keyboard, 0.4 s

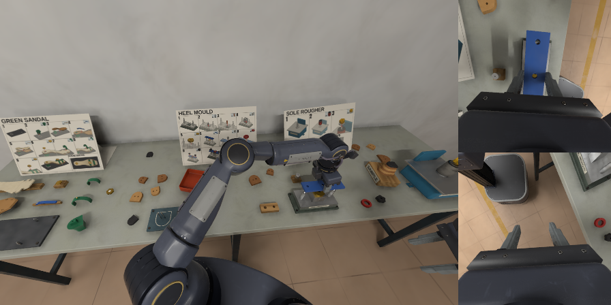R 539 533 124, -33 94 9, 27 0 96, 60. L 384 572 387, 27 96 2, 10 -1 -99, 44. Base. Camera 710, 0 71 71, 100 0 0

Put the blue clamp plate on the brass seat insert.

L> d1 f8 s2 x10
